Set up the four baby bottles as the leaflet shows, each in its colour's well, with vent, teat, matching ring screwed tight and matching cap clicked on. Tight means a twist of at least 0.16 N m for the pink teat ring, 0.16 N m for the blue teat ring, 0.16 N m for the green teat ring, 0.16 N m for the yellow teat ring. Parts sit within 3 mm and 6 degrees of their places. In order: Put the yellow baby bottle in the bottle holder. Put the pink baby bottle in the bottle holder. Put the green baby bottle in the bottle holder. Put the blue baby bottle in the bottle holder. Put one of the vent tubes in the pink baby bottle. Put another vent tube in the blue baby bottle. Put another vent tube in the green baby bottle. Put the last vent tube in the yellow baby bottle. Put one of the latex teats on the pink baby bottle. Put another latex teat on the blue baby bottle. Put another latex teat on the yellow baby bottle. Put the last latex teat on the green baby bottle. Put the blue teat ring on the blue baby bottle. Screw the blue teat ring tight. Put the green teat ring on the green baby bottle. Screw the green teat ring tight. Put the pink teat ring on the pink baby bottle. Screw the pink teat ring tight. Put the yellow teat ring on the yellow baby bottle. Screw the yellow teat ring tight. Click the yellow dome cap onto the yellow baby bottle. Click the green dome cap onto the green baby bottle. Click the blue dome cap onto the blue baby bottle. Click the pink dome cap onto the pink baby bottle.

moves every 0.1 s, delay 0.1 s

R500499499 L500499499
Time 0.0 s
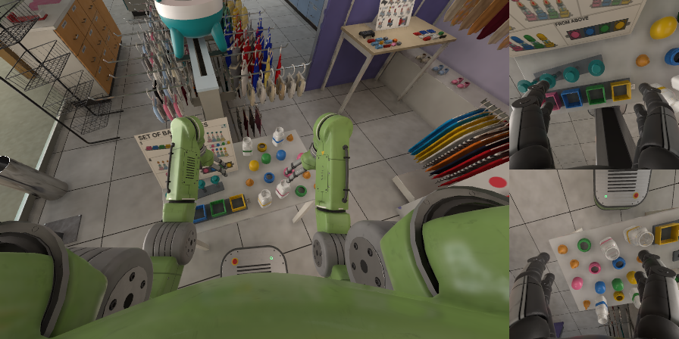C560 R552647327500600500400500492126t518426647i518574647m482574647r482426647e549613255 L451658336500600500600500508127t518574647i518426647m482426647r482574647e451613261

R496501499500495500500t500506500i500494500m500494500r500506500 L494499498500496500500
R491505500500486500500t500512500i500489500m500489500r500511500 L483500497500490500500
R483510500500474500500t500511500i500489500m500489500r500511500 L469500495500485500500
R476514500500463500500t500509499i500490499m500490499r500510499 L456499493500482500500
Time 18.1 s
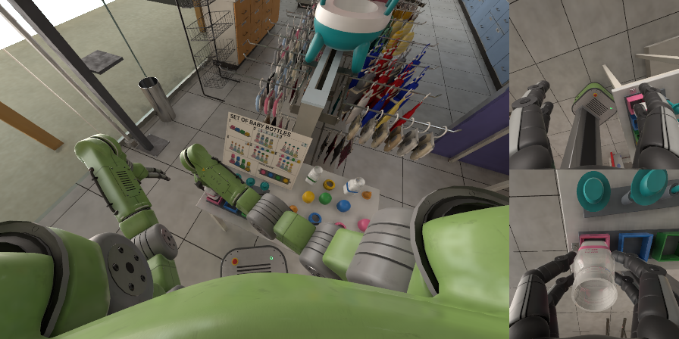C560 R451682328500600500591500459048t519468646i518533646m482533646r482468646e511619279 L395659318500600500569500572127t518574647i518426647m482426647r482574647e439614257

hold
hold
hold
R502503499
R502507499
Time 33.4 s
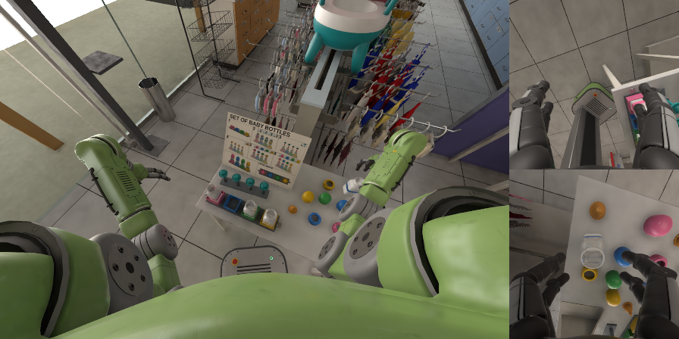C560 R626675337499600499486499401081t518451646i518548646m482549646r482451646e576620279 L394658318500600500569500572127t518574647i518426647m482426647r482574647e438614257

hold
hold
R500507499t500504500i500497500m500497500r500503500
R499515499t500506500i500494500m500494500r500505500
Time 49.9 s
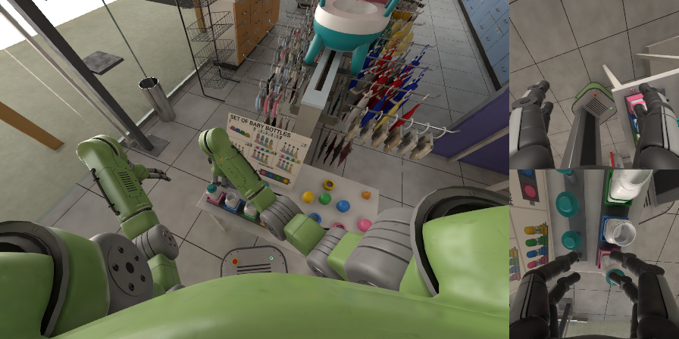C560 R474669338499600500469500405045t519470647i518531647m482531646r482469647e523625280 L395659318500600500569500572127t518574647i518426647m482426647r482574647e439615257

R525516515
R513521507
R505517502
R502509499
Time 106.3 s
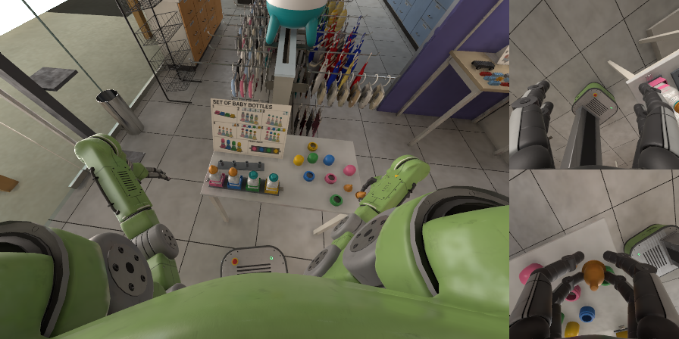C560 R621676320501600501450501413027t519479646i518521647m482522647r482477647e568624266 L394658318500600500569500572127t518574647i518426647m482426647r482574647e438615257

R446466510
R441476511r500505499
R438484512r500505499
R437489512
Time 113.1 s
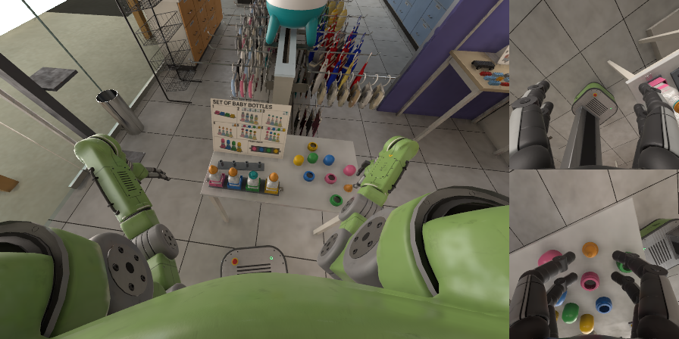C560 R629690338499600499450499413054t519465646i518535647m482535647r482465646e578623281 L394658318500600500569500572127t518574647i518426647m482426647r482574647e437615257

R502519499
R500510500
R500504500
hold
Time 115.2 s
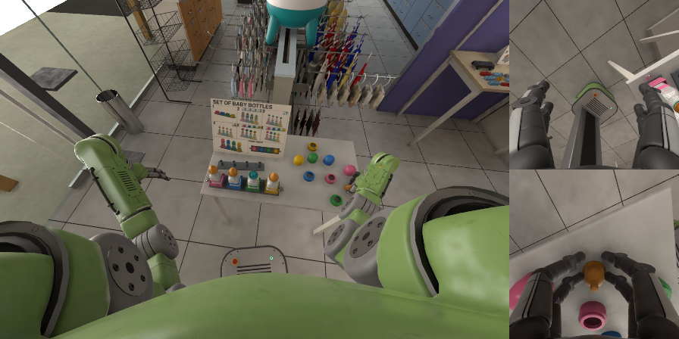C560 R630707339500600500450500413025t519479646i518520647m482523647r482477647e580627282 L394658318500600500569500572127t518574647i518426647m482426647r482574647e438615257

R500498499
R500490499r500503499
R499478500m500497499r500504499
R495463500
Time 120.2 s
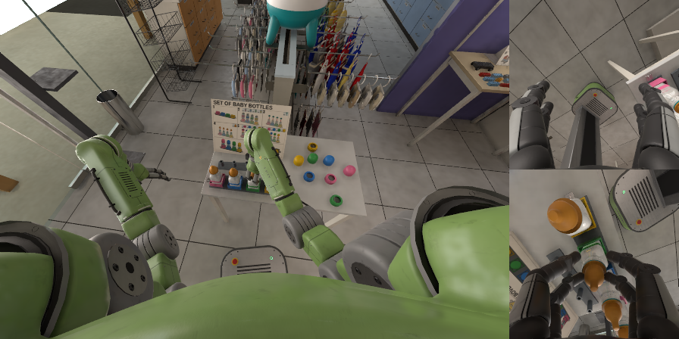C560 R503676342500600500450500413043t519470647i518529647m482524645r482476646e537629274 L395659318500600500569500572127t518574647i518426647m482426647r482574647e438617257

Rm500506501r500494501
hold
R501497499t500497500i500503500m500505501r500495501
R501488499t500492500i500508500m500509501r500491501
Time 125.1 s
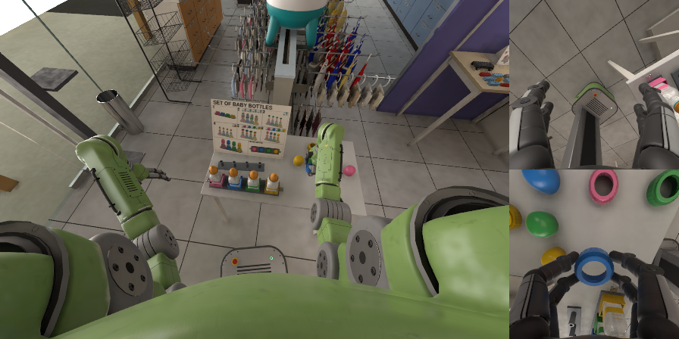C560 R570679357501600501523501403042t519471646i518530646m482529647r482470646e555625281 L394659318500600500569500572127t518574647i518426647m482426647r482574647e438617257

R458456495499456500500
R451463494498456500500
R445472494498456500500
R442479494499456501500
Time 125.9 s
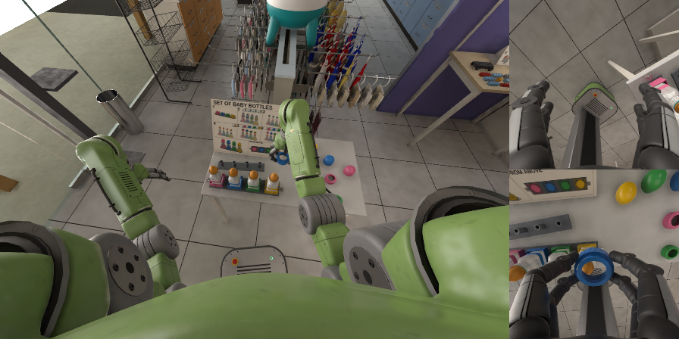C560 R525656353501600500600499496042t519471646i518530646m482529647r482470646e541611280 L394659318500600500569500572127t518574647i518426647m482426647r482574647e438617257

R439499493500456501500
R438499493500456501500
R439501493500459501500
R440504493500463501500
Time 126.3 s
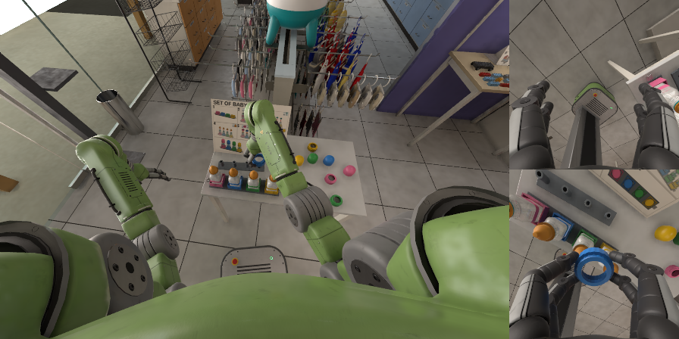C560 R496656350501600500577499563042t519471646i518530646m482529647r482470646e531607283 L395659318500600500569500572127t518574647i518426647m482426647r482574647e438617257

R446512493500469501500
R455520495500476502500e479498507 Le500501501
R471526497500481502500
R486527498500485502500
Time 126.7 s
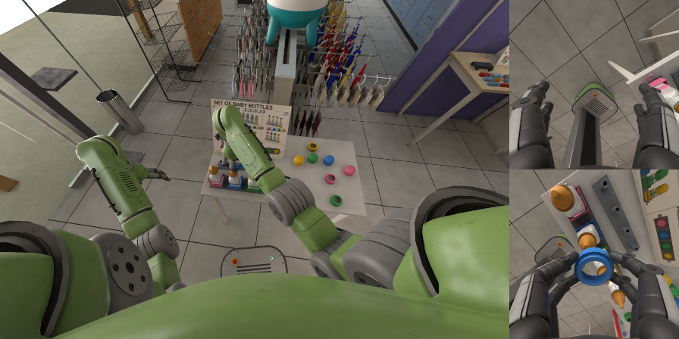C560 R476664348501600500547500588042t519471646i518530646m482529647r482470646e522606286 L395659318500600500569500573127t518574647i518426647m482426647r482574647e439617257

R496520498501491501500
R500510499
R501504499
hold
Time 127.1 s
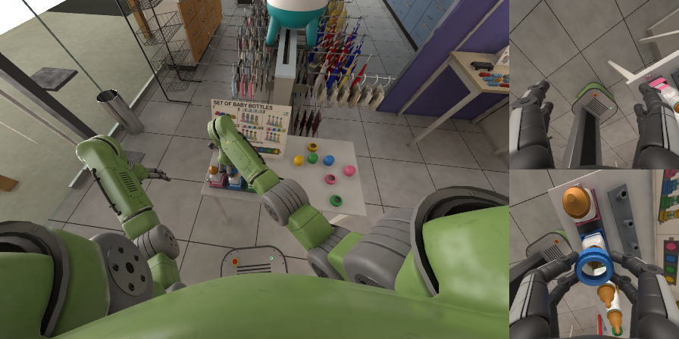C560 R475669348501600500540499592042t519471646i518530646m482529647r482470646e521609286 L395659318500600500569500572127t518574647i518426647m482426647r482574647e438617257

hold
R501505500500500501500
R502512499 L501499499
R502516499
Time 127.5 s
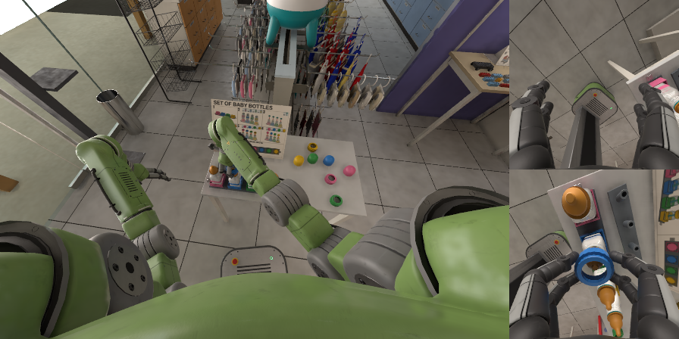C560 R475671348500600500540500592042t519471646i518530646m482529647r482470646e521610286 L395659318500600500569500572127t518574647i518426647m482426647r482574647e438617257

R501517499
R501514499
R501511499
R501507499
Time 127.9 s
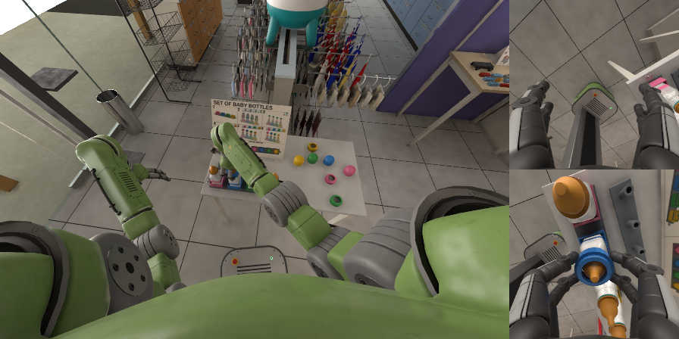C560 R475678348500600500540500592042t519471646i518530646m482529647r482470646e521612286 L395659318500600500569500572127t518574647i518426647m482426647r482574647e438617257

R501505499
hold
hold
R501501498500513500500
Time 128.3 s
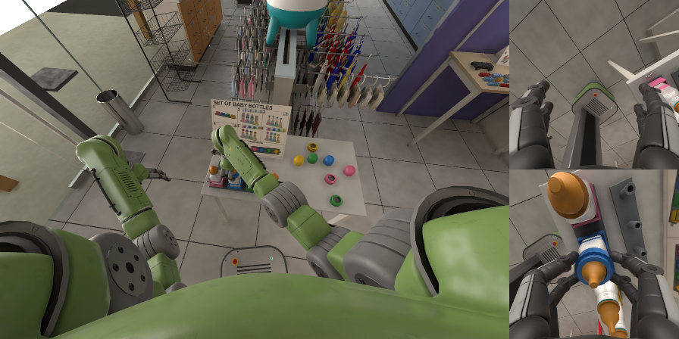C560 R475680348500600501540499592042t519471646i518530646m482529647r482470646e521613286 L395659318500600500569500572127t518574647i518426647m482426647r482574647e438617257

R501501499500527500500
R501502499499540501500
R502502498499550501500t499508498i501488497m501488497r501512498
R502501498500555500500
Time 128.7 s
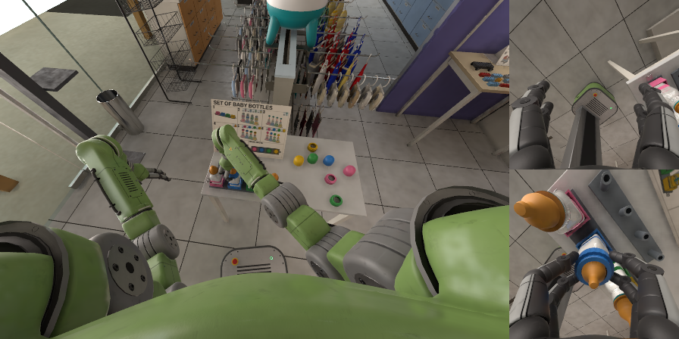C560 R475680348499600500582500557042t519471646i518530646m482529647r482470646e521615286 L395659318500600500569500572127t518574647i518426647m482426647r482574647e438617257

R501502498500555500500i501489498m501488497r501511498
R501502498500555500500i501489497m501488497
R501502498499556500500i501489497m501488497
R501502498500555501500i501489497m501488497
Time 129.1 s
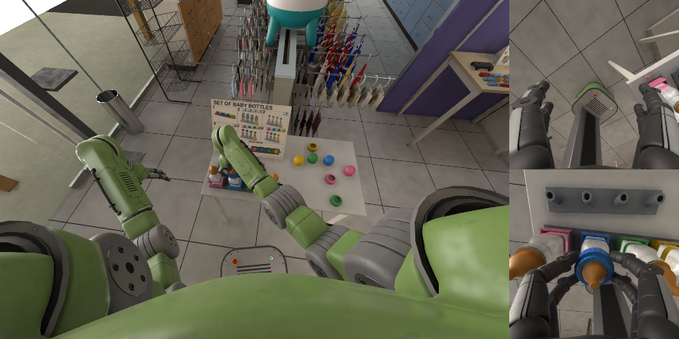C560 R475680348500600500598500480043t518471646i518530646m482530646r482470646e521618286 L395659318500600500569500572127t518574647i518426647m482426647r482574647e438617257

R501502498500556501500
R501502498499555500500
R501502499499555500500
R501502499500555500500
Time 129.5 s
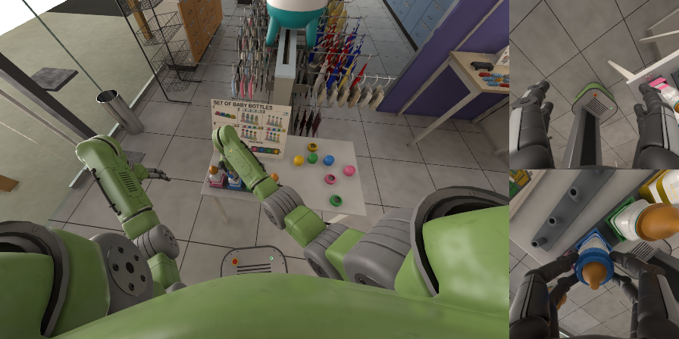C560 R475680348500600500552501415043t518471646i518530646m482530646r482470646e521621286 L395659318500600500569500572127t518574647i518426647m482426647r482574647e438617257

R501502498500556500500
R501502498500556500500
R501502498499555500500
R501502498499555501500
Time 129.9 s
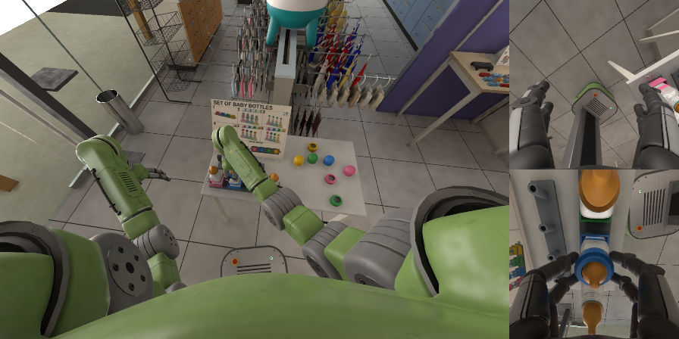C560 R475680348500600501473501404043t518471646i518530646m482530646r482470646e521623286 L395659318500600500569500572127t518574647i518426647m482426647r482574647e438617257

R501502498500555501500
R501502498500556500500
R501502498499556500500
R501502498499555500500
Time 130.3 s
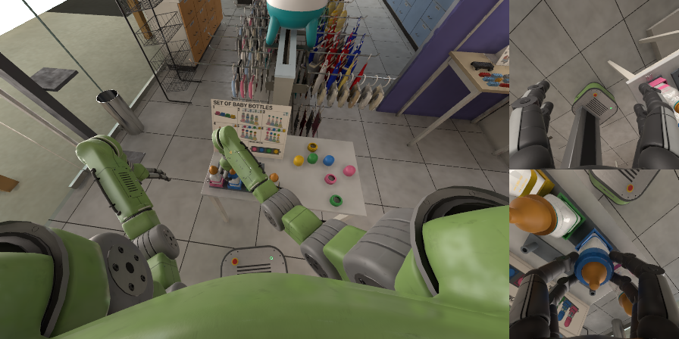C560 R475680348500600501411500454043t518471646i518530646m482530646r482470646e521625286 L394659318500600500569500572127t518574647i518426647m482426647r482574647e438617257

R501502499499555501500
R501502499500555501500
R501502498500556500500
R501502498499555500500
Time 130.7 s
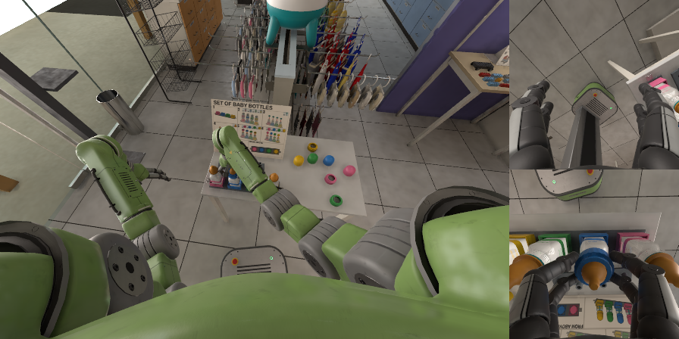C560 R475680348500600501406500533043t518471646i518530646m482530646r482470646e521627286 L395659318500600500569500572127t518574647i518426647m482426647r482574647e438617257

R501502499499555501500
R501502499500556501500
R501502498500554500500
R501502498500545500500
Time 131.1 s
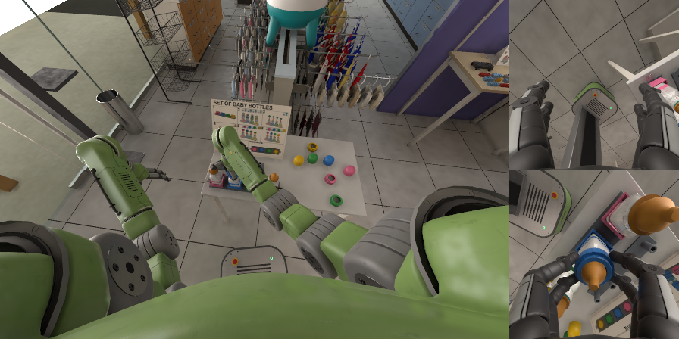C560 R475680348500600500458500591043t518471646i518530646m482530646r482470646e521628287 L395659318500600500569500572127t518574647i518426647m482426647r482574647e438617257

R501502498500534500500
R501501498500519500500
R501501498500507501500
hold
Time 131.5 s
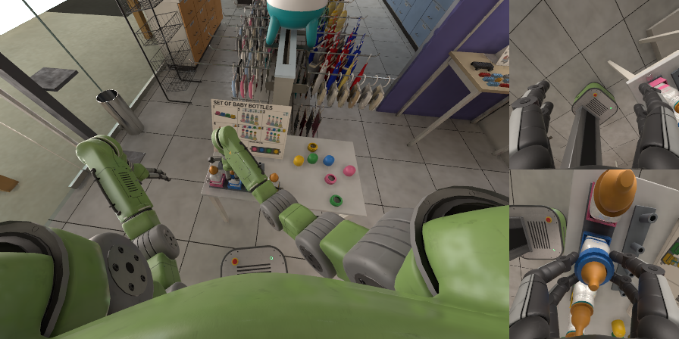C560 R475680348500600500489500599043t518471646i518530646m482530646r482470646e521629286 L395659318500600500569500572127t518574647i518426647m482426647r482574647e438617257

hold
R501500499t500506499i500492499m500491498r500509498
R501499499t500502500i500497500m500497500r500503500
Rt500499500i500501500m500501500r500499500
R501499499500500500500t500499500m500501500r500499500
Rt500498500i500501500m500502500r500498500
R501500499500498500500t500498500i500502500m500502500r500498500
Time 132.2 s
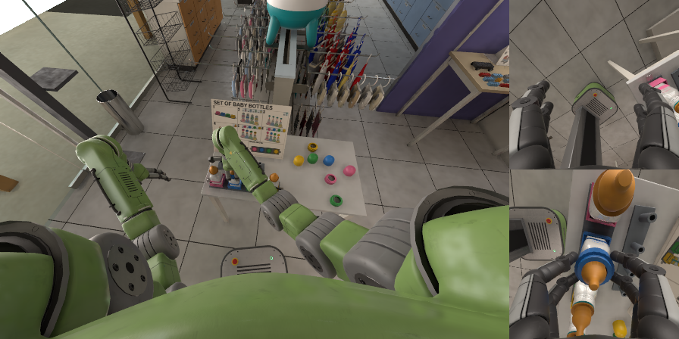C560 R475680348500600500489500599047t519469646i518532646m482532646r482468646e521629286 L395659318500600500569500572127t518574647i518426647m482426647r482574647e438617257

R501500499500487500500t500496500i500503500m500503500r500496500
R501499499500474500500t500497500i500503500r500497500
R501499499500460500500
R501499499500449500500t500499500i500501500
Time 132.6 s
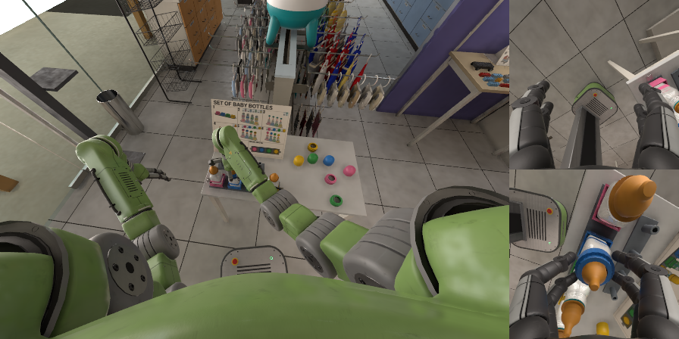C560 R475680348500600500454500589053t519466646i518535646m482534646r482465646e521628286 L395659318500600500569500572127t518574647i518426647m482426647r482574647e438617257

R501499499500444500500t500499500m500501500
R501499499500443500500
R501499499501443500500
R501500499500444500500
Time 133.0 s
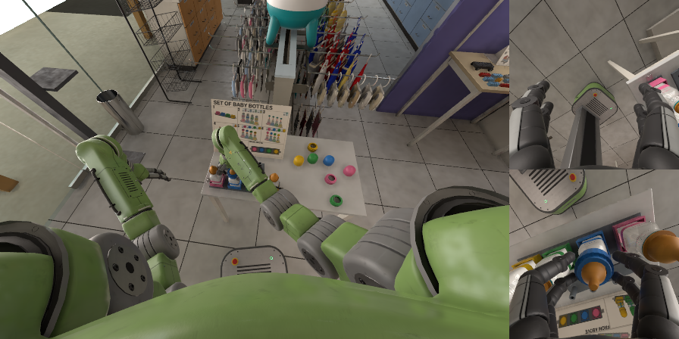C560 R475680348500600500403500525054t519465646i518535646m482535646r482465646e521627286 L395659318500600500569500572127t518574647i518426647m482426647r482574647e438617257

R501500499500444500500
R501499500500443500500
R501499499500443500500
R501499499500444500500
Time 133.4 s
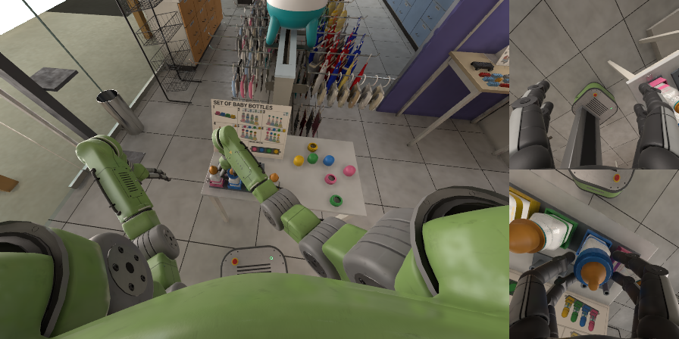C560 R475680348500600500417500444054t519465646i518535646m482535646r482465646e521625286 L395659318500600500569500572127t518574647i518426647m482426647r482574647e438617257

R501499499500444500500
R501499499501443500500
R501500499500443500500
R501500499500443500500
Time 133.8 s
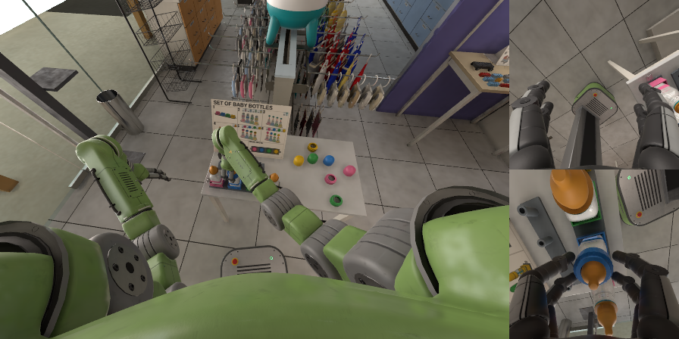C560 R475681348500600500486500401054t519465646i518535646m482535646r482465646e521624286 L395659318500600500569500572127t518574647i518426647m482426647r482574647e438617257

R501499499500443500500
R501499499500446500500
R501499499500455500500
R502499499501466500500
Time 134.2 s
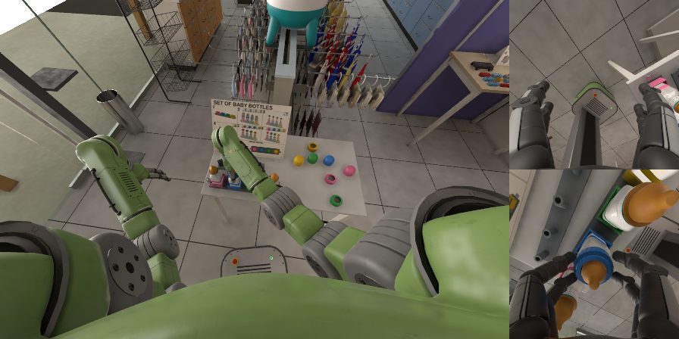C560 R475680348500600500564500424054t519465646i518535646m482535646r482465646e521622286 L395659318500600500569500572127t518574647i518426647m482426647r482574647e438617257

R501499499501481500500
R501499499500493501500
hold
hold
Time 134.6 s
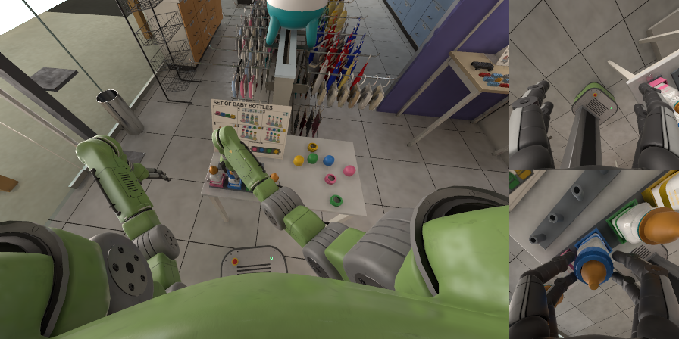C560 R475680348500600500573500432054t519465646i518535646m482535646r482465646e521621286 L395659318500600500569500572127t518574647i518426647m482426647r482574647e438617257

R501500499t500503500i500498500m500497500r500503500
Rt500505500i500496500m500495500r500505500
R501500499i500496500
R501500499500502500500t500505500i500496500m500495500r500505500
R501500499500513500500t500499500i500500501m500495500r500505500
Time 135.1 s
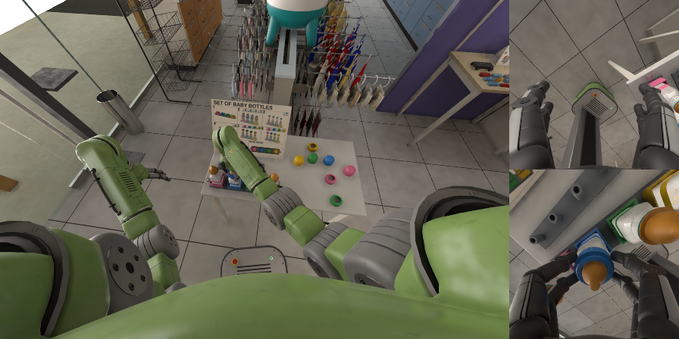C560 R475681348500600500572500431047t519469647i518532646m482531646r482469646e521622286 L395659318500600500569500572127t518574647i518426647m482426647r482574647e438617257

R501500499500527500500t500502500i500498500m500498500r500502500
R501500499500542500500t500506499i500492499m500493499r500507499
R501500499500552500500t500510498i500487497m500489497r500510497
R501500499500557500500
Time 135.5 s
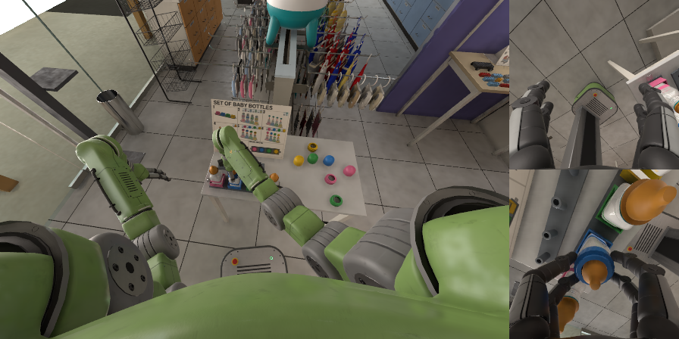C560 R475681348500600500523500403046t519469647i518531647m482529646r482471646e521623286 L395659318500600500569500572127t518574647i518426647m482426647r482574647e438617257

R501500499500557500500m500491498
R501500499500557500500r500509498
R501500499500557500500
R501500499500557501500
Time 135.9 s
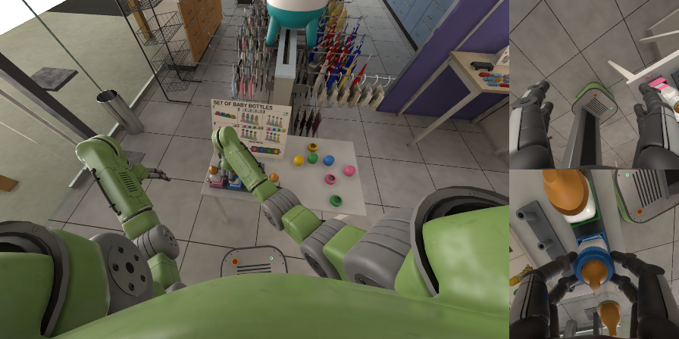C560 R475681348500600501442501419046t519469647i518531646m482528646r482472646e521625286 L395659318500600500569500572127t518574647i518426647m482426647r482574647e438617257

R501500498500558501500
R501500498499558500500
R501500499499557500500
R501500499500557501500
